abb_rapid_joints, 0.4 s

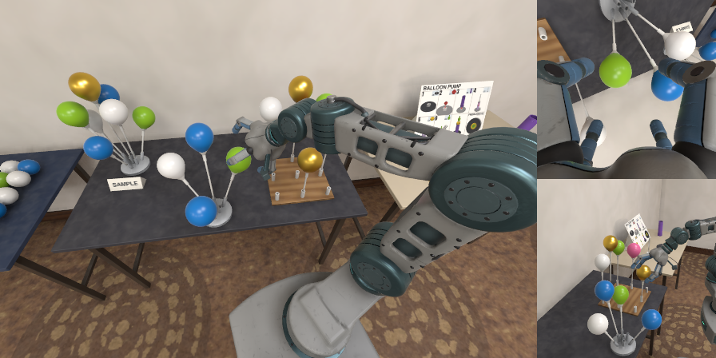R joints 77 -100 -11 119 0 28 -2, 508 17 1123, 63 27 -73, 66 32 68, 120, tips 0 -70 157, 69 0 158, 0 69 158, -69 0 158. Torso joints 595. Base. Camera 13 136 1564, 62 -23 -75, -34 -94 0
MoveAbsJ [76.6,-100.3,-11.0,119.5,0.1,28.2,-1.6], vmax, fine, tool0;
g_MoveTo 120.2;
Set_thumb [0.0,-70.0,157.1];
Set_index [69.4,0.0,157.5];
Set_middle [0.0,69.3,157.7];
Set_ring [-69.3,0.0,157.5];
Set_torso [594.5];
Set_base [0.0,0.0,0.0];

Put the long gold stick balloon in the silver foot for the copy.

MoveAbsJ [76.8,-92.9,-9.0,113.3,1.8,31.2,7.9], vmax, fine, tool0;
g_MoveTo 120.6;
Set_thumb [0.0,-70.4,157.1];
Set_index [69.8,0.0,157.5];
Set_middle [0.0,69.5,157.6];
Set_ring [-69.7,0.0,157.5];
